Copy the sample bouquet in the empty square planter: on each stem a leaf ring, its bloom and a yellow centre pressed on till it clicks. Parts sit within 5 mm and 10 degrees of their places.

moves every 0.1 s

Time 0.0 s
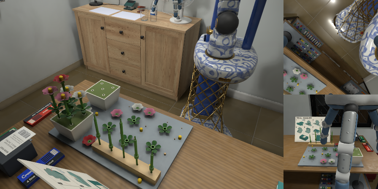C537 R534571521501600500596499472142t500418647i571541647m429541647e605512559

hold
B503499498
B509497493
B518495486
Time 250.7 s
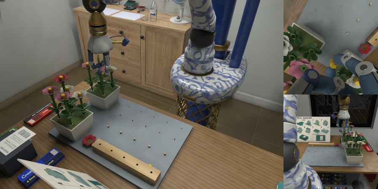C537 R461600427500600500455500411022t500529603i513506649m487507649e539517440

R482480539501499500500
R486485531501499500500
R490489522
R495494512
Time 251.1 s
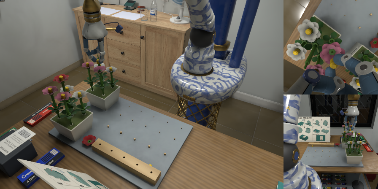C537 R455594439500600500456500410022t500528603i513506649m487507649e535516445

hold
R500500500
hold
hold
hold
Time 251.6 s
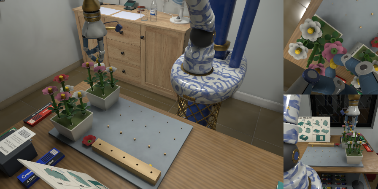C537 R455594440500600500456500410022t500529603i513506649m487507649e535516445

hold
hold
R501500500
hold
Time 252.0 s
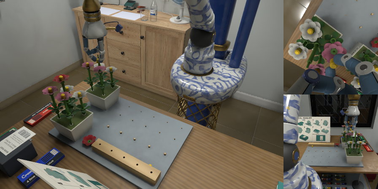C537 R455594440500600500456500410022t500528603i513506649m487507649e535516445

R500500500
hold
R502503500
R507508500
R507512499
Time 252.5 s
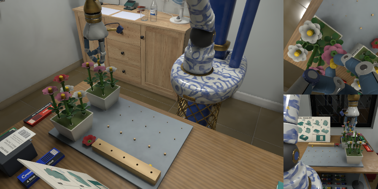C537 R457596440500600500455500410022t500528603i513506649m487507649e536515445

R501514499
R497513499
R496508500
R497504500
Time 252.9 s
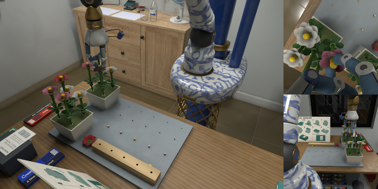C537 R456601439500600500455500411022t500529603i513506649m487507649e534516444

R498503500
R499503500
hold
R500501500
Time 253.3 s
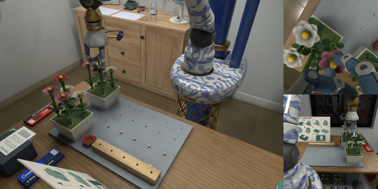C537 R456602439500600500455500410022t500528603i513506649m487507649e534517444

hold
R501500500
hold
hold
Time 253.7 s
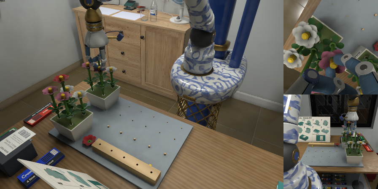C537 R456603439500600500455500410022t500529603i513506649m487507649e534517444

hold
Ri503501500m497501500
Rt500500499
Ri502502500m497502500
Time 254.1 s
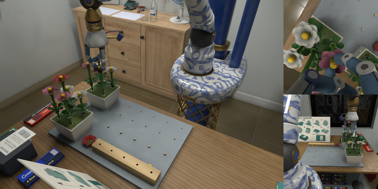C537 R456603439500600500455500410025t500528603i515507649m485507649e534517444

Ri502502500m498502500
Ri502502500m498502500
Rt500500501i503501500m497502500
Ri503501500
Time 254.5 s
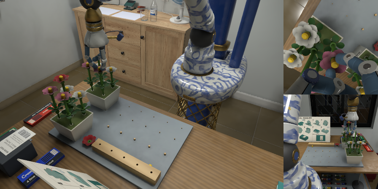C537 R456602439500600500455500410028t500528602i516508649m484509649e534517444

Rm497501500
Ri503501500m496501501
Rt500500499i504502500m495502501
Ri505502501m494502501
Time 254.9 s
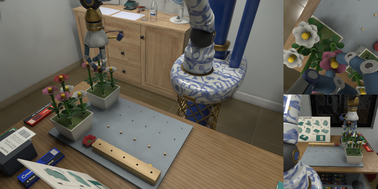C537 R456602439500600500455500410030t500528603i518509648m481510649e534517444

Ri506503502m494503502
R500499500i504502501m496502501
R500494500i501500500m500500501
R500488500i498499499m502499499e503499500
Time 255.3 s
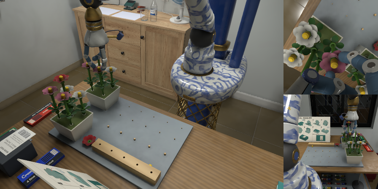C537 R456601439500600500455500410036t500528602i521511649m478512650e534516444

R500485500t500485521i500501498m501500498e503499500
R500486500t500476532i499500499m502500498
R499486500500501500500t500467534i498500499m503499498
R498486499500503500500t500475521i496498499m504498499
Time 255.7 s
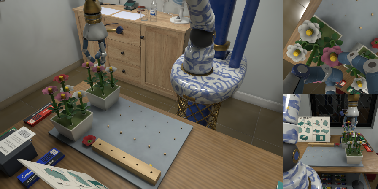C537 R456595439500600500455500411017t500506632i519511647m481511648e535516445

R496488498500507500500t500479513
R494492498500510500500t500487507
R494495498500510500500
R496497499500508500500m501500500
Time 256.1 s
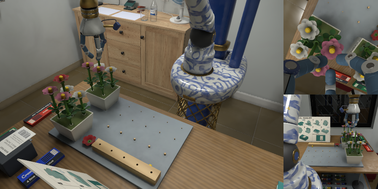C537 R454591438500600500445500416019t500485645i516509647m484509647e534517444

R498499499t500498501
Rt500498501
hold
hold
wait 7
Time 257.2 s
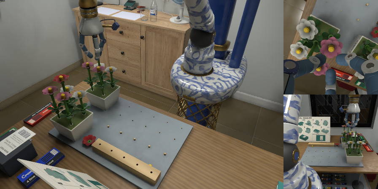C537 R453591438500600500441500419020t500482647i516509647m484509647e534517443

R500505500t500505500i496498500m505497500
R501511500
R501515500t500505500i496498500m505497500
R501517500t500505500i495497500m505497500
